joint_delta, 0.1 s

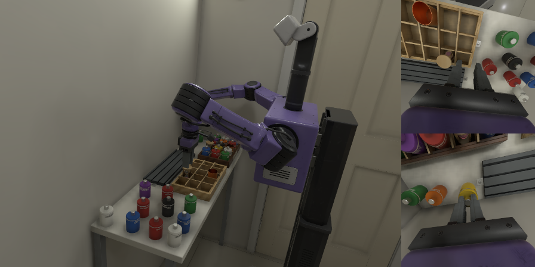R joints 103 49 62 74 -51 -89 46, 591 -355 98, 0 0 -100, -3 100 0, 15. L joints 122 26 57 114 -48 -75 97, 420 62 138, 1 0 -100, -2 100 0, 30. Torso joints 727. Base. Camera 38 1038 677, 31 -88 -36, -93 -36 9

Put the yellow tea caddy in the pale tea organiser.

R551509489619502484608494 L529613448600449505486500 B500500500
